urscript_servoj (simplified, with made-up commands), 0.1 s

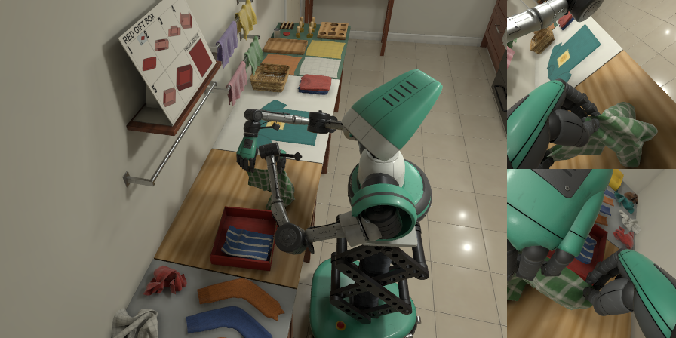R joints 65 39 -41 90 90 -90 -41, 519 -136 205, -1 -1 -100, 14 99 -2, 0, tips 17 47 122, 21 59 126, 5 54 124, -12 51 122, -28 52 109. L joints 72 12 -60 97 81 -81 -20, 399 -126 209, 0 0 -100, 10 99 0, 0, tips 16 -46 122, 22 -57 126, 3 -52 124, -12 -50 122, -27 -51 109. Torso joints 257. Base. Camera 250 1018 1303, 16 -71 -68, -98 -17 -6
right: servoj([1.1421, 0.6796, -0.7211, 1.5754, 1.5635, -1.5624, -0.7183])
right: rq_move(255)
right: set_thumb([0.017, 0.047, 0.122])
right: set_index([0.021, 0.059, 0.126])
right: set_middle([0.005, 0.054, 0.124])
right: set_ring([-0.012, 0.051, 0.122])
right: set_little([-0.028, 0.052, 0.109])
left: servoj([1.2628, 0.2085, -1.0394, 1.6991, 1.4060, -1.4210, -0.3501])
left: rq_move(255)
left: set_thumb([0.016, -0.046, 0.122])
left: set_index([0.022, -0.057, 0.126])
left: set_middle([0.003, -0.052, 0.124])
left: set_ring([-0.012, -0.050, 0.122])
left: set_little([-0.027, -0.051, 0.109])
set_torso([0.257])
set_base([0.000, 0.000, 0.0000])

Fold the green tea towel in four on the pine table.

right: servoj([1.1289, 0.7072, -0.7064, 1.5854, 1.5783, -1.5704, -0.7338])
right: set_thumb([0.021, 0.079, 0.100])
right: set_index([0.020, 0.033, 0.114])
right: set_middle([0.005, 0.044, 0.120])
left: servoj([1.2742, 0.1770, -1.0539, 1.6745, 1.4018, -1.4140, -0.3468])
left: set_thumb([0.021, -0.080, 0.100])
left: set_index([0.019, -0.032, 0.114])
left: set_middle([0.004, -0.043, 0.119])
left: set_little([-0.027, -0.052, 0.109])
set_base([0.001, 0.008, 0.0026])
